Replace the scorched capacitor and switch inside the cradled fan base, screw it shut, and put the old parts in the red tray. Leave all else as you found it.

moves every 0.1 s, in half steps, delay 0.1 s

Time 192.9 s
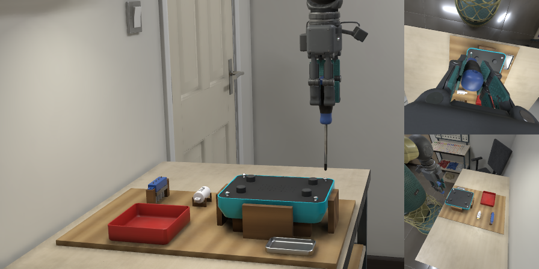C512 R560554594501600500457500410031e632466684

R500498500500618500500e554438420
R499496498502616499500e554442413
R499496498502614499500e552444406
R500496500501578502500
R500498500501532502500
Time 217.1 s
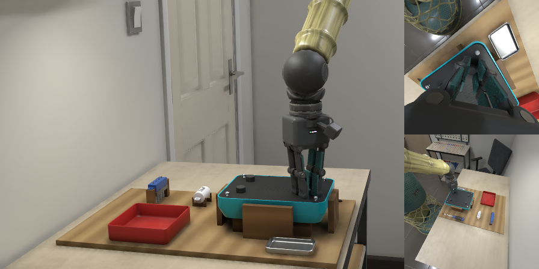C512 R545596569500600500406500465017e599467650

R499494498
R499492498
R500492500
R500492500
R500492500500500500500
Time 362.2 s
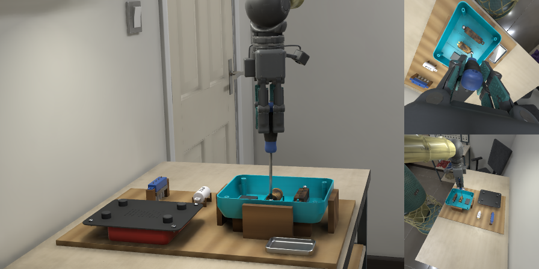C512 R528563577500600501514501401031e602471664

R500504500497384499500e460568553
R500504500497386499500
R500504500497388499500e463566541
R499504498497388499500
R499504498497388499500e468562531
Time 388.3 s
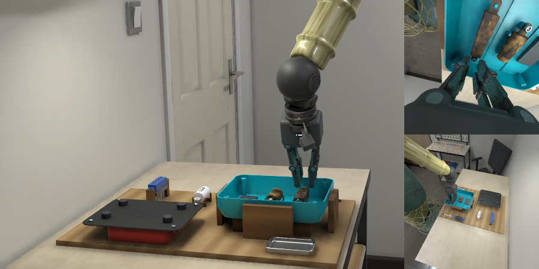C512 R549596594510594533405500530018e612453616

hold
hold
hold
R500500500500500500482
hold
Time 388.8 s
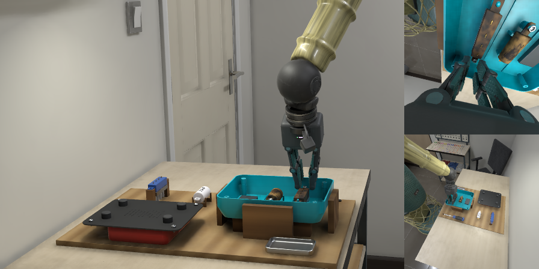C512 R549597594510594533405500530018e611454616

hold
hold
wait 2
R500498500
R500496500
R500496500
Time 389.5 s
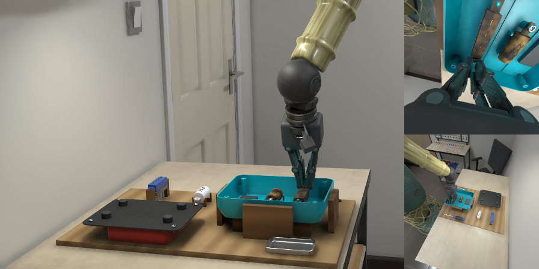C512 R549597594510594533405500530008e611454616

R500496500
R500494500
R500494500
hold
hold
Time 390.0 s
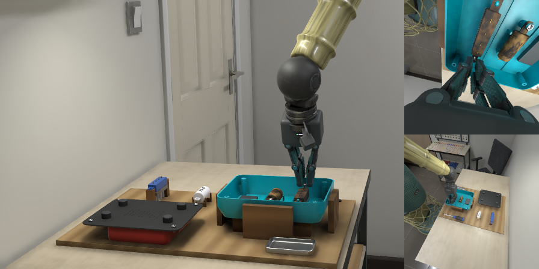C512 R549596594510594533405500530008e612453617

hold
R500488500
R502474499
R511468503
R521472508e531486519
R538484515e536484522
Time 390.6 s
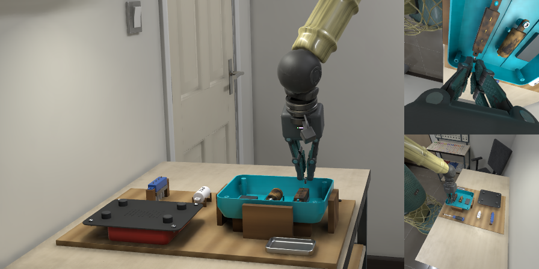C512 R550592594510594533405500530008e615451618

R550494520e539482517
R543500516e528486510
R526504508e514494504
R510506505e503498501
Re501500502
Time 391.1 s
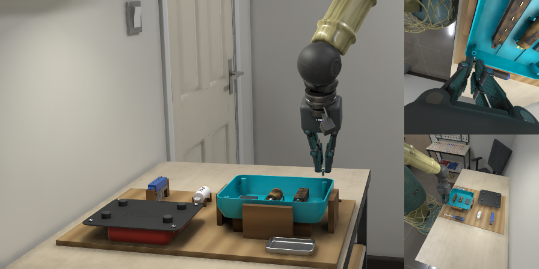C512 R560590598510594533405500530008e623448621

hold
hold
hold
hold
R501506496
R501512491
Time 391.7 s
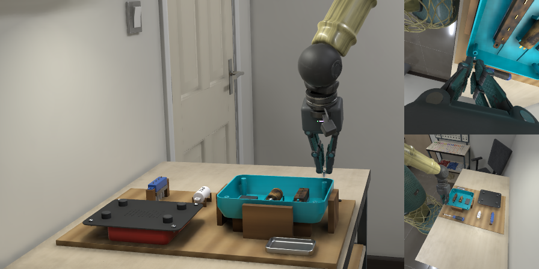C512 R560590598510594533405500530008e623448621

R500510494
R499504498
hold
hold
hold
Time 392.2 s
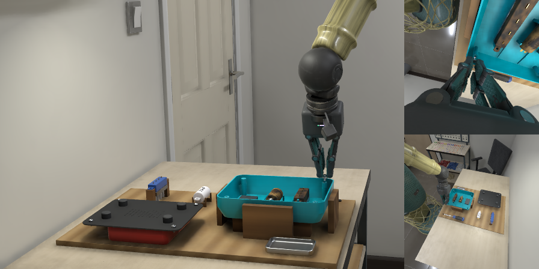C512 R560592597510594533405500530008e622448620

R499502498
R500506500
R500508500
R500508500
hold
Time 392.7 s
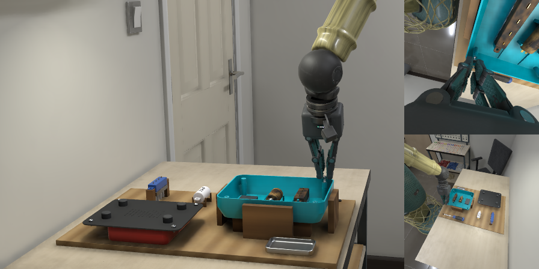C512 R560593597510594533405500530008e621449619

hold
hold
R501498497500500500510
hold
R500498500
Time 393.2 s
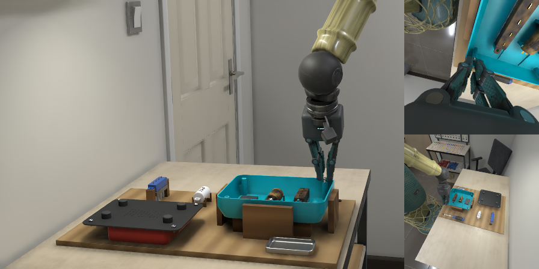C512 R560594597510594533405500530013e621449619

hold
hold
hold
R500488500
R499476498e513494513
R491474490e507496510
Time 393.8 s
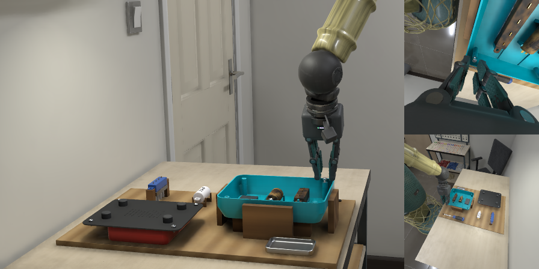C512 R560593597510594533405500530018e622449619

R478480484500494500500e497500503
R465488477498466501500e489506512
R458496474496436501500e486508530
R458500474496414499500e484512547
R457500472494402500500e480516563
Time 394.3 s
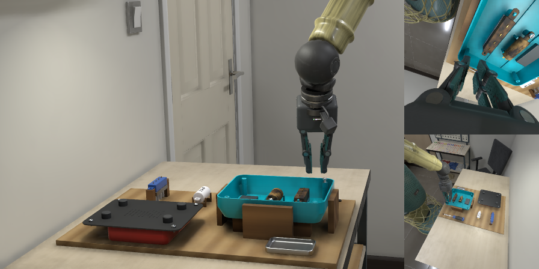C512 R553588593502594533400500506018e621449623

R456500468493398498500e477522579
R458500467495400497500e469532588
R457500470495400497500e464542598
R457498470495400497500e460552603
R459498469496400495500e454564605
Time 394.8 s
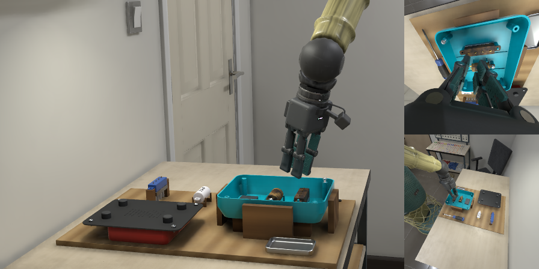C512 R541588584479596518437501423018e613457645

R459500469496400495500e448576601
R459502471499404496500e445580591
R462502472499406496500e445584578
R469508476501408496500e447588570
R477514482501408496500e450590560
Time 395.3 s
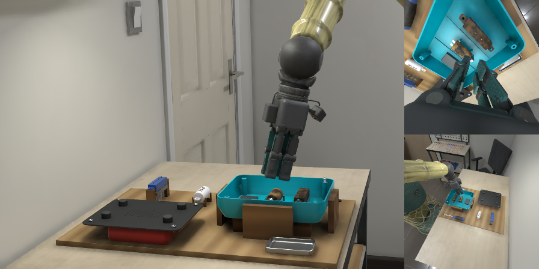C512 R530588576478597495523501403018e599477669

R486518488501408496500e454586553
R494520494503404497500e458584547
R501520497504414499500e465574536
R502516499502436499500e476554523
R502512499502460499500e485532511
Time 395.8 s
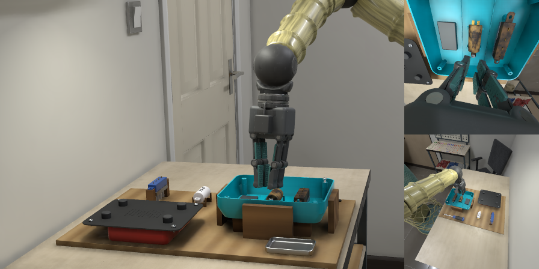C512 R527593574491598484589500453018e587499683

R502504499500484500500
R500500500500496500500
hold
R499500498
hold
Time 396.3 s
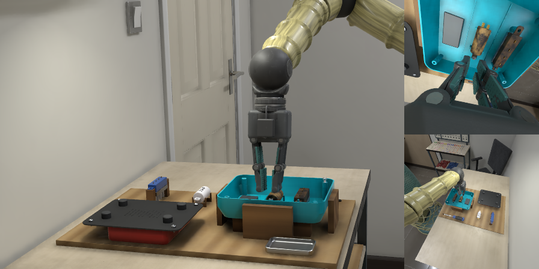C512 R527594574495598483596500471018e585503684

hold
hold
R501514496
R500526494
R498528494
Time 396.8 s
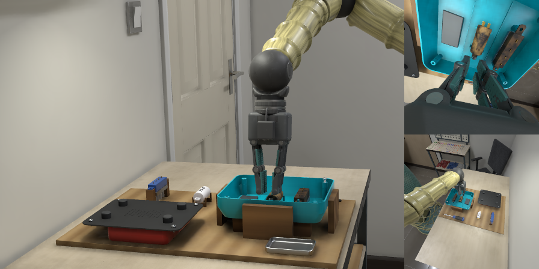C512 R527596573495598483596500471018e584504684

R499520496
R501510496
hold
hold
R500500500
R500500500500500500482
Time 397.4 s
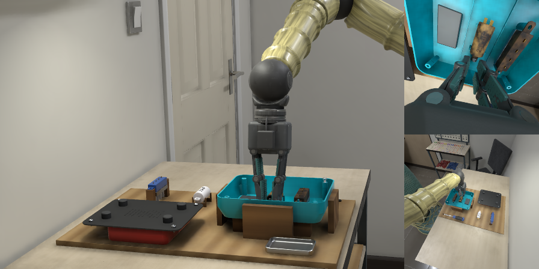C512 R527600572495598483596500470018e583505682

R500500500
hold
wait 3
R500498500
hold
R500496500
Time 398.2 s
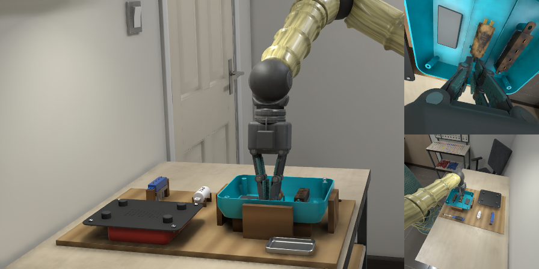C512 R527600573495598483596500470008e583505683

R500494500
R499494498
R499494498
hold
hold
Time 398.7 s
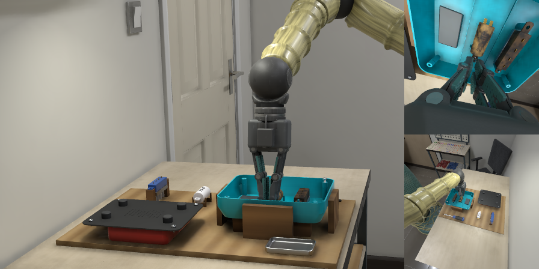C512 R527598573495598483596500470008e583504682

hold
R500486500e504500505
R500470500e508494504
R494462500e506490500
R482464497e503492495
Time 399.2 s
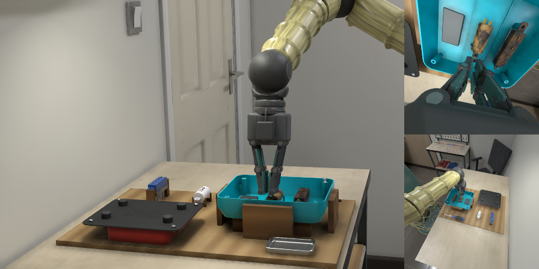C512 R527594573495598483596500470008e584503683

R456478493e487502485
R432492492e473514475
R422500492e467518471
R424502493e467520471
R442504496e474514477
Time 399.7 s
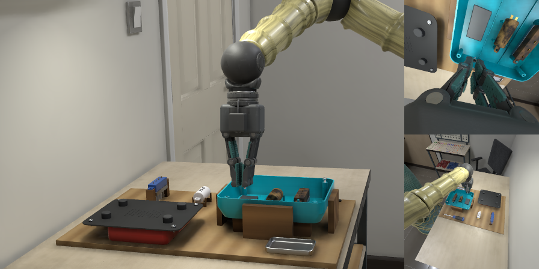C512 R511590571496599483596499471008e579505678

R463506497e483512487
R482506497
hold
hold
hold
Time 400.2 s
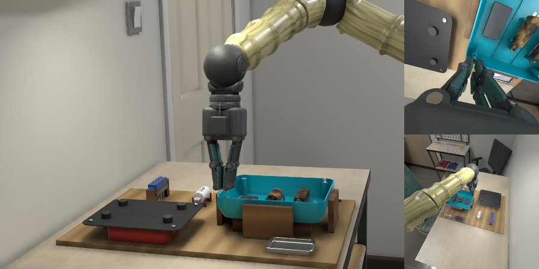C512 R504591570495598483596500470008e575508675

hold
R500506500
R500512500
R500510500
hold
hold
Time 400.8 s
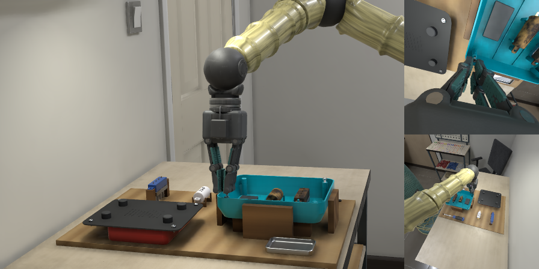C512 R504593571495598483596500470008e575508675

hold
R500504500
R500506500
R502508499
R502508499
hold
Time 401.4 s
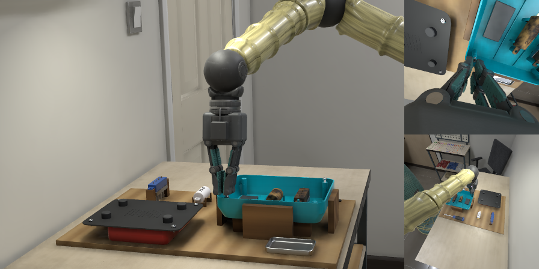C512 R504594571495598483596500470008e575509675

R500500500
hold
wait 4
R500500500500500500510
hold
hold
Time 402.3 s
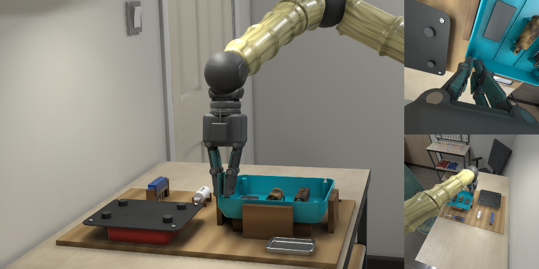C512 R504594571495598483596500470013e575509675

hold
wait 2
R504472501500500500517
R511450503502500499500
R544454511506500500500e529466512
R579476519510500497500e538464521
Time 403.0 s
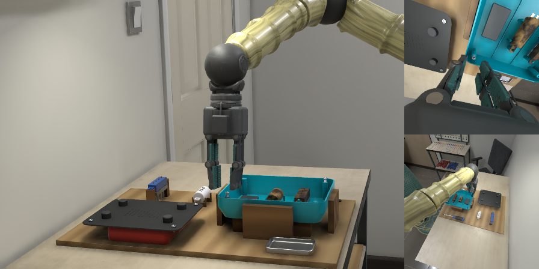C512 R505589571495599484596500470035e577506675

R596490526511500496500e543462524
R603498526511500496500e543464524
R605500525513500494500e543466522
R601500526513500494500e542468518
R587500522511500494500e536472514
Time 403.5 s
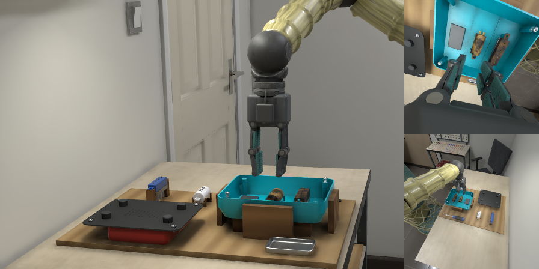C512 R528586576497600492596501470035e588496682

R566500517509500495500e525478507
R537500509e513488502
Re502498499
R502502499502500499500
hold
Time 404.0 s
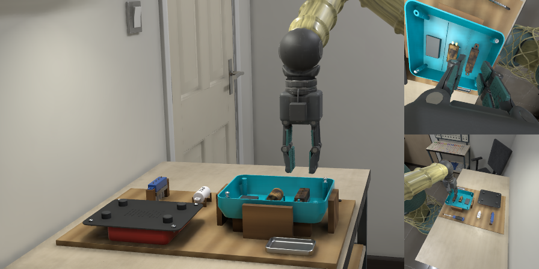C512 R545586581500600500595500470035e595491684

hold
hold
hold
R499516498
R499532498500502500500
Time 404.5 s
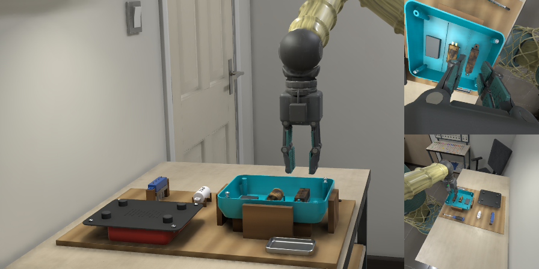C512 R545586581500600500595501470035e594491683

R499546498e482520497
R500550500e479524499
R502546499
R500536500
R502526499
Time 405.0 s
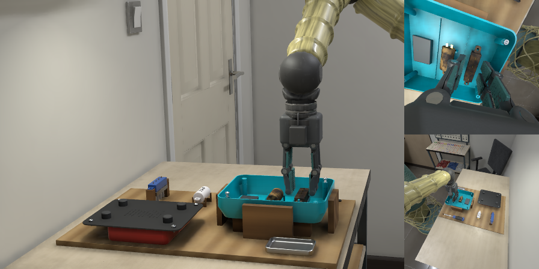C512 R545597581500600500595500469035e590495682

R502518499
R500510500
hold
hold
hold
R502498499500500500465
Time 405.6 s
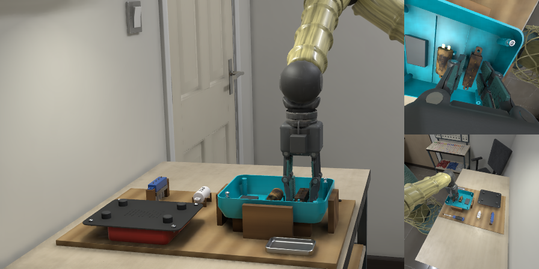C512 R545602581500600500595500469035e588496681

hold
hold
hold
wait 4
R499488498
R499472498
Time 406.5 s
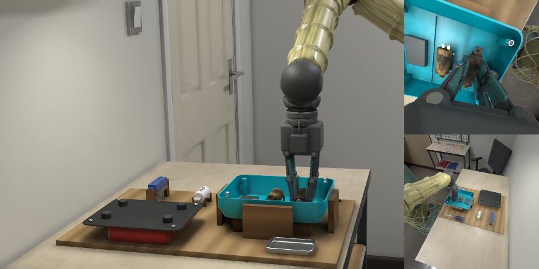C512 R545602581500600500595500469020e588496682

R500446500e520486508
R497428503e525484513
R487426519e531484519
R476438537e532492528
R459466562e527512540
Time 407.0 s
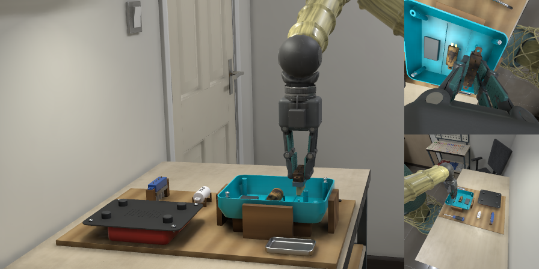C512 R544589582499600500595501469020e594492684

R443490585e524526549
R436502596e520532550
R437500598e519530546
R438500595e519528538
R438500594e517526534
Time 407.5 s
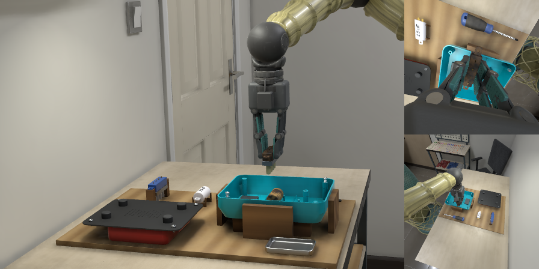C512 R530583605500600499595499469020e601498697

R436502596e512528532
R436500596e509526527
R436500596e507524523
R436500596e504524520
R436502596e500524515
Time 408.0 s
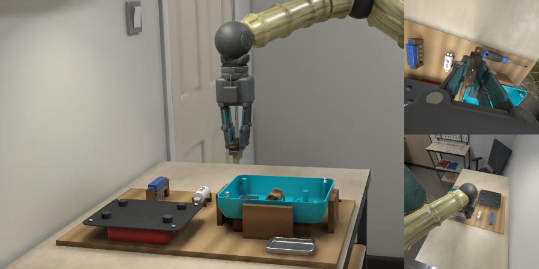C512 R514583628500600499595499469020e604506706

R437502598e497522511
R436500596e492522509
R438500594503498501500e487522504
R442512588e484524501
R447524578e484526501
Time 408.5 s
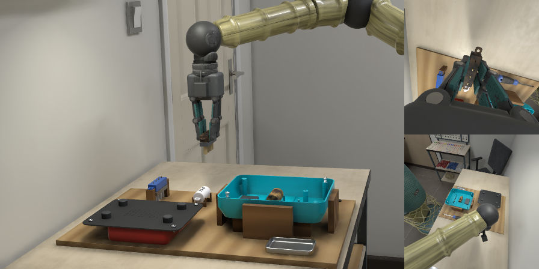C512 R496583657501600499595499470020e603513709

R465548549e482530504
R485568519e487530506
R496580501e489530506
R499574498e489528506
R499564498e491524505
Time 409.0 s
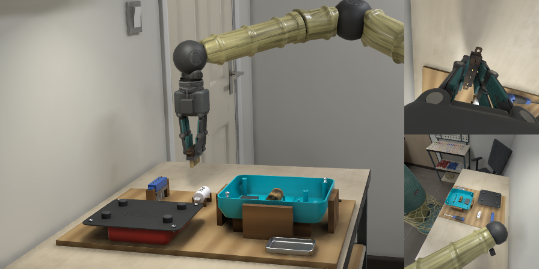C512 R488597669500600500595500470020e599521710

R499548498e493522504
R501532497e497514503
R501516497
hold
hold
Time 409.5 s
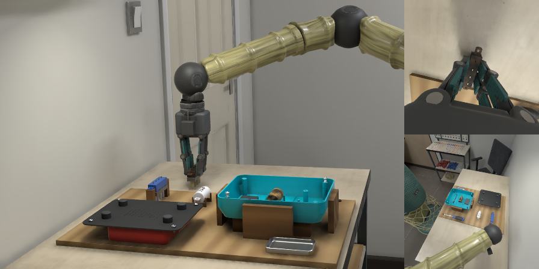C512 R488609669500600500595500470020e597525711

hold
R500502500
R500506500
R499510498
R500500500
hold
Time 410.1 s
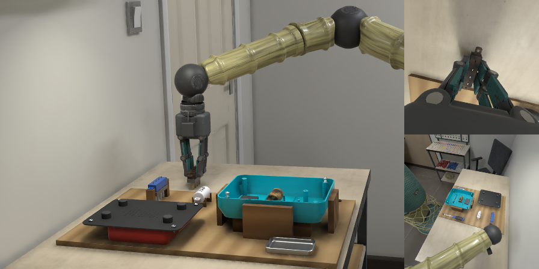C512 R488610669500600500595500470020e597526711

R499500498
hold
hold
hold
R502500499500500500515
hold
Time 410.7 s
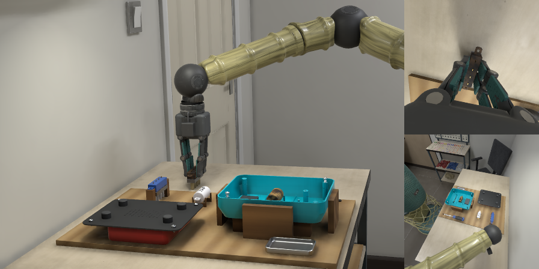C512 R488610669500600500595500470020e597526711

hold
R499500498
hold
hold
hold
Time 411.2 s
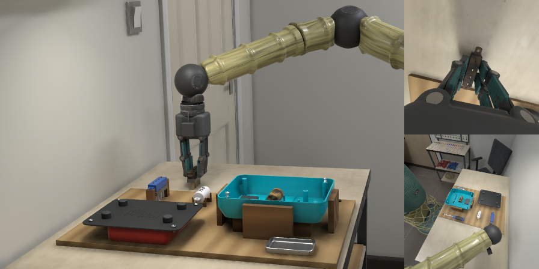C512 R488610669500600500595500470033e597526711

hold
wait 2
R500472500
R500446500
R499434498e510476497
R499436496e507480496
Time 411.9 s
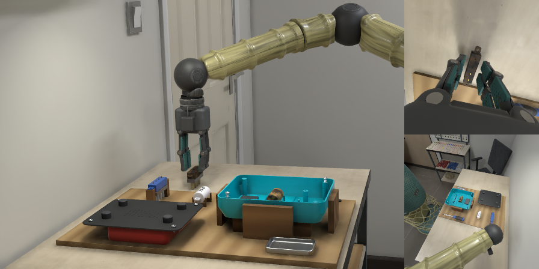C512 R488604669500600500595500470035e598523710

R495438491e503476491
R489442478e492476482
R471460448e467482464
R453484420e445490446
R444500405e435494435
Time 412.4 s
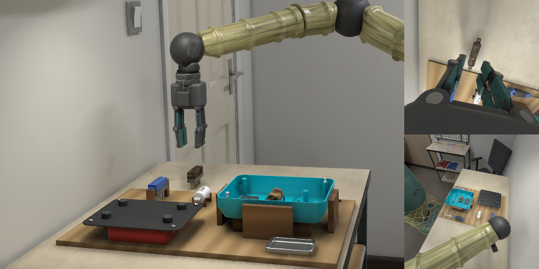C512 R485589664500600500595500470035e596517706

R446502404500502500500e434498431
R449498405e438500430
R450500411e443504432
R460506429501500502500e456508447
R473510454
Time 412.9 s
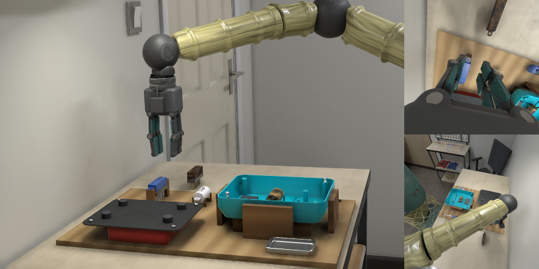C512 R472588641501600500595499469035e579517687

R488506481
hold
hold
hold
hold
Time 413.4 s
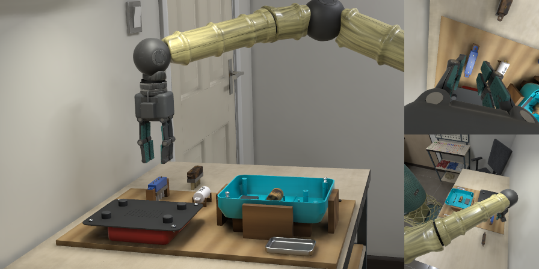C512 R467590632500600500595500469035e575518682

R501516496
R499532492
R497546490
R498550492e487524500
R499544496e490524503
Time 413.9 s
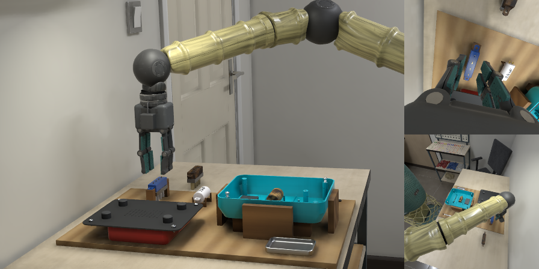C512 R466596631500600500595500469035e573520682

R499536498e495518504
R501526497
R501518497
R500508500
hold
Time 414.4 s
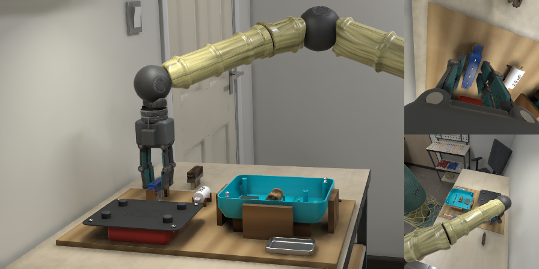C512 R466606631500600500595500469035e572524682

hold
hold
R499498498500500500465
hold
R500500500
hold
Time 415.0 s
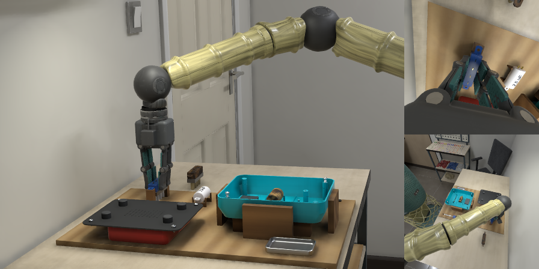C512 R466606631500600500595500469020e571524682

hold
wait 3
R502488499
R502474499
R499450498
R499434498e507476496
